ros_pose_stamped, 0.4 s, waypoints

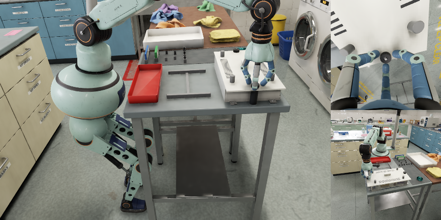R 565 -304 76, 0 0 -100, 62 -78 0, 35, tips 0 -25 147, 22 13 147, -22 13 146. Base. Camera 276 -1119 513, -3 84 -54, 100 -1 -7
pose: {position: {x: 0.5652, y: -0.3041, z: 0.0761}, orientation: {x: -0.944, y: -0.329, z: 0.000, w: 0.002}}
gripper: {position: 0.0348}
thumb: {thumb_x: 0.0000, thumb_y: -0.0252, thumb_z: 0.1468}
index: {index_x: 0.0220, index_y: 0.0131, index_z: 0.1467}
middle: {middle_x: -0.0220, middle_y: 0.0127, middle_z: 0.1464}
base: {forward: 0.0000, left: 0.0000, turn_left: 0.000}

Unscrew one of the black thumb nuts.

pose: {position: {x: 0.5645, y: -0.3042, z: 0.0759}, orientation: {x: -0.989, y: 0.146, z: -0.001, w: 0.003}}
gripper: {position: 0.0351}
index: {index_x: 0.0226, index_y: 0.0133, index_z: 0.1460}
middle: {middle_x: -0.0216, middle_y: 0.0128, middle_z: 0.1463}
base: {forward: -0.0002, left: -0.0001, turn_left: 0.000}
